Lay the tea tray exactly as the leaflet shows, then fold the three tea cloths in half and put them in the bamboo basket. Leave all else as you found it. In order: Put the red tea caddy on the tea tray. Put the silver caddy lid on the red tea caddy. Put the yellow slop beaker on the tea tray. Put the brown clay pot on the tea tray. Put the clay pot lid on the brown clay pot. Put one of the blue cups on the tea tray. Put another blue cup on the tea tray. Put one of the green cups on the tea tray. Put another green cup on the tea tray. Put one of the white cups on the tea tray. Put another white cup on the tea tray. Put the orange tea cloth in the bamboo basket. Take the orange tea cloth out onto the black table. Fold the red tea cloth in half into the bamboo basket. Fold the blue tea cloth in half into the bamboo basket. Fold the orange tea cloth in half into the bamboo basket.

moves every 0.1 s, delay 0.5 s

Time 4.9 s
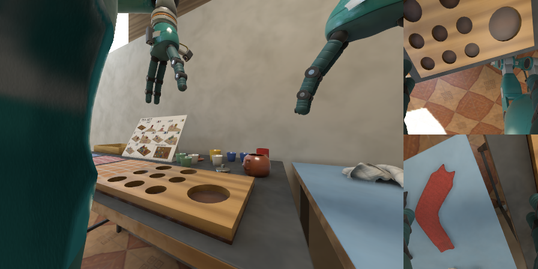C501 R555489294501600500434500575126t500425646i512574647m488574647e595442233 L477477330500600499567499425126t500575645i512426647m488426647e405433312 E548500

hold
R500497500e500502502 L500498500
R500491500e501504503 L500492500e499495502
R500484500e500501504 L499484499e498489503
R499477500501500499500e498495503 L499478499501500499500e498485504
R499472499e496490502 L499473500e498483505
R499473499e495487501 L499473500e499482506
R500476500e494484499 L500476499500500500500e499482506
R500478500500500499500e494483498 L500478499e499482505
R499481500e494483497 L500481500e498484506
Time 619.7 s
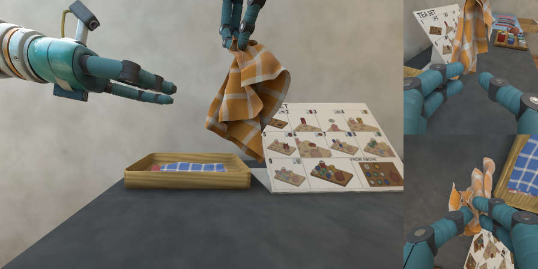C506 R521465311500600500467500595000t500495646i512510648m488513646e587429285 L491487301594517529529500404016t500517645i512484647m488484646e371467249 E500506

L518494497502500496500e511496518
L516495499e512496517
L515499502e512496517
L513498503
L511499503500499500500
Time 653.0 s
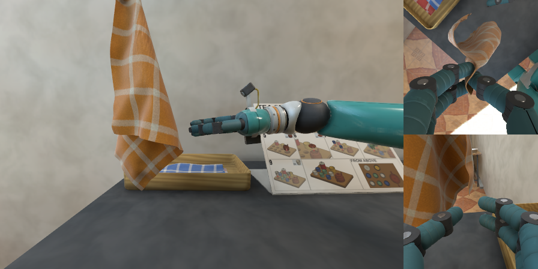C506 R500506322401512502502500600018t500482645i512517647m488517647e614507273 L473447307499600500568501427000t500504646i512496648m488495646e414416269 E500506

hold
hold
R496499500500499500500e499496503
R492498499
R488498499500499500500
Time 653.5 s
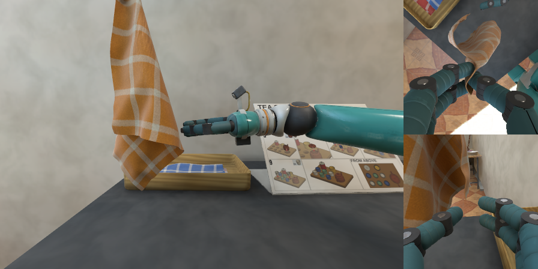C506 R497506323401510502502500600018t500482645i512517647m488517647e612509275 L473447307499600500568501427000t500504646i512496648m488495646e414416269 E500506

R486498498500498500500
R486498498
R488498499500499500500
R491497499500499500500
R493499499
hold
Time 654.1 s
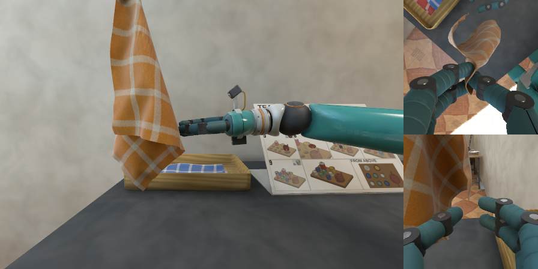C506 R493505323401510501501500600018t500482645i512517647m488517647e609508278 L473447307499600500568501427000t500504646i512496648m488495646e414416269 E500506

R499500500
hold
hold
R499497500500499499500
R497495500500499498500
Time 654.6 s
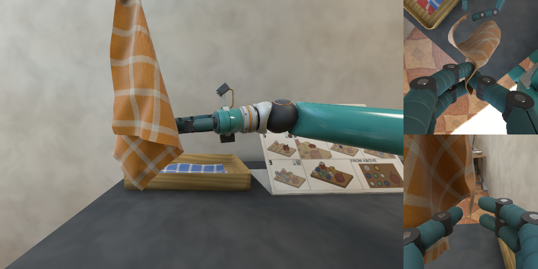C506 R487504322401510499499500600018t500482645i512517647m488517647e606508280 L473447307499600500568501427000t500504646i512496648m488495646e414416269 E500506

R495494500500500498500
R495493499500500498500
R496494499
R497496500500500499500
hold
R500499500
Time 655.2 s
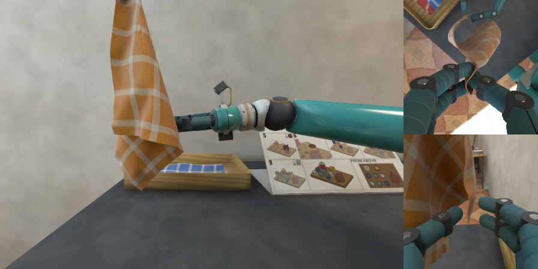C506 R486503322401512498498500600018t500482645i512517647m488517647e605505282 L473447307499600500568501427000t500504646i512496648m488495646e414416269 E500506

hold
hold
Rt500505500i500495500m500494500
hold
Rt500505500i500495500m500494500
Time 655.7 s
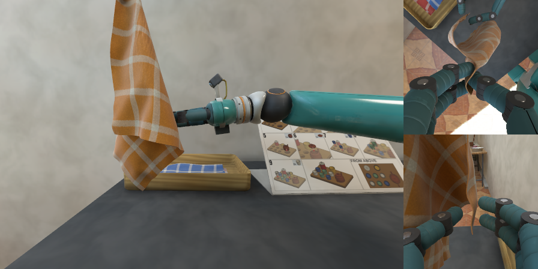C506 R485501322401514498498500600018t500482645i512517647m488517647e605502283 L473447307499600500568501427000t500504646i512496648m488495646e414416269 E500506

Rt500505500i500495500m500494500
Rt500505500i500495500m500494500
Rt500505500i500495500m500494500
Rt500505500i500495500m500495499
Rt500505500i500495500m500494499
Rt500505500i500494500m500493500
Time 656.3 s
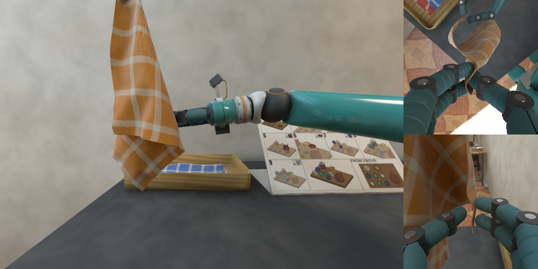C506 R485501322401514498498500600006t500488645i512511647m488511647e605502283 L473447307499600500568501427000t500504646i512496648m488495646e414416269 E500506

Rt500506500i500494500
Rt500505498i500497499m500495498
Rt500511495i500493497m500491495
Rt500516492i500490495m500487493
hold
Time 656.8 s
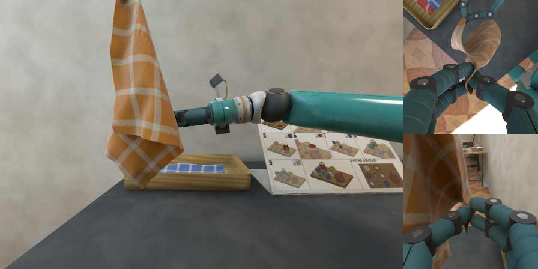C506 R485501322401514498498500600000t500493646i512505647m488506648e605502283 L473447307499600500568501427000t500504646i512496648m488495646e414416269 E500506

hold
hold
hold
hold
hold
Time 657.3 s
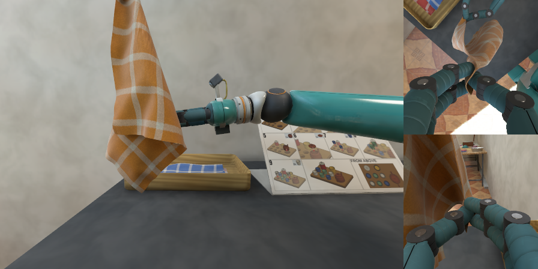C506 R485501322401514498498500600000t500495646i512501646m488505648e605502283 L473447307499600500568501427000t500504646i512496648m488495646e414416269 E500506

hold
hold
hold
hold
hold
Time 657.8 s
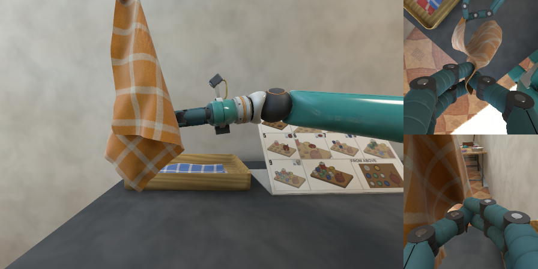C506 R485501322401514498498500600000t500495646i512501646m488505648e605502283 L473447307499600500568501427000t500504646i512496648m488495646e414416269 E500506

hold
hold
hold
Rt500513494
Rt500506496i500499498m500494496
